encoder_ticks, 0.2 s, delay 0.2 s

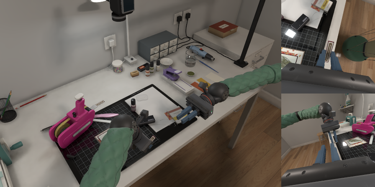R joints 74 41 -80 126 97 -16 -16, 600 125 187, 4 99 -16, 100 -4 -4, 16. L joints 105 70 -107 122 112 -62 -42, 634 274 110, 1 -50 -86, -100 -5 1, 17. Torso joints 493. Camera 229 610 846, 60 -45 -66, -61 -79 -1
2888,2516,1135,3477,3153,1864,1866,16,3239,2850,835,3439,3328,1348,1571,17,493

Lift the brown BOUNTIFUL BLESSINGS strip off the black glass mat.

2859,2470,1153,3451,3181,1868,1789,16,3189,2893,894,3463,3492,1443,1447,9,493
